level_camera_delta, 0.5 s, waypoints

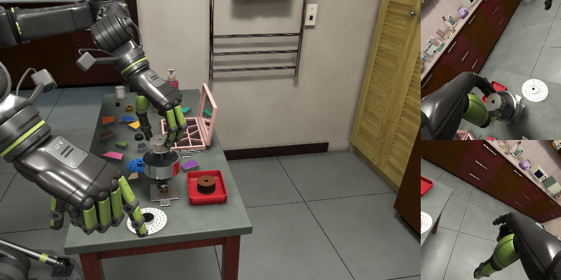R -147 325 353, 1 100 0, 99 -1 -13, 72, tips 15 -12 123, 15 106 123, 6 44 74, -10 40 66, -22 39 59. L -102 341 635, -1 100 0, -91 -1 42, 33, tips 17 -22 124, 24 -70 125, 7 -71 125, -10 -43 56, -22 -42 51. Base. Camera 482, 0 48 88, 100 -1 0

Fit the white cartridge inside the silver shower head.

R500500501500500500499t500500500i501500500m500500500r500500500l500500499 L500512500500500499486t504462485i497519494m499519492r500500500l501501501 B500500500
